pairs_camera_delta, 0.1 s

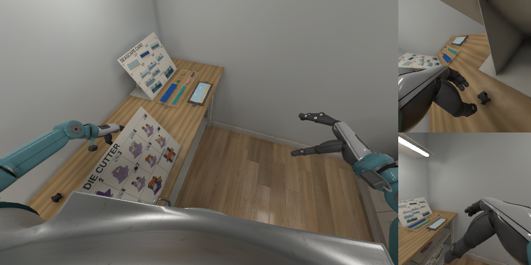R 294 6 415, -58 -4 81, 35 -91 21, 96, tips 15 -12 123, 21 106 124, 4 106 125. L -396 39 716, 0 58 82, -51 70 -50, 45, tips 15 -17 124, 23 -77 125, 6 -77 125. Base. Camera 1552, 0 -58 -82

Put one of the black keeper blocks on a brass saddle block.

R: position x=+0 y=+0 z=+0 | L: position x=+3 y=+3 z=+5 rotation rx=+0.1 ry=+0.1 rz=+0.2 grip=-1 thumb thumb_x=+0 thumb_y=+0 thumb_z=+0 index index_x=+0 index_y=+0 index_z=+0 middle middle_x=+0 middle_y=+1 middle_z=+0 | base forward=+0 left=+0 turn_left=+0.0
